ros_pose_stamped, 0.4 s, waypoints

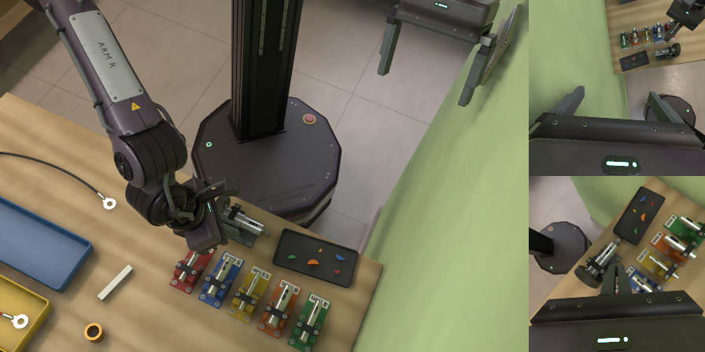R 541 -308 84, 1 52 -86, 100 -2 0, 4. L 535 -29 377, 38 -21 -90, -82 -53 -22, 110. Camera 901 -423 914, -46 22 -86, 33 94 6
right_pose: {position: {x: 0.5412, y: -0.3076, z: 0.0842}, orientation: {x: -0.689, y: -0.674, z: -0.191, w: 0.187}}
right_gripper: {position: 0.0038}
left_pose: {position: {x: 0.5354, y: -0.0288, z: 0.3767}, orientation: {x: -0.846, y: 0.485, z: -0.221, w: 0.005}}
left_gripper: {position: 0.1100}

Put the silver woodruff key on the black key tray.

right_pose: {position: {x: 0.5695, y: -0.2164, z: 0.0762}, orientation: {x: -0.780, y: -0.564, z: -0.219, w: 0.159}}
right_gripper: {position: 0.0000}
left_pose: {position: {x: 0.5353, y: -0.0286, z: 0.3767}, orientation: {x: -0.846, y: 0.485, z: -0.222, w: 0.005}}
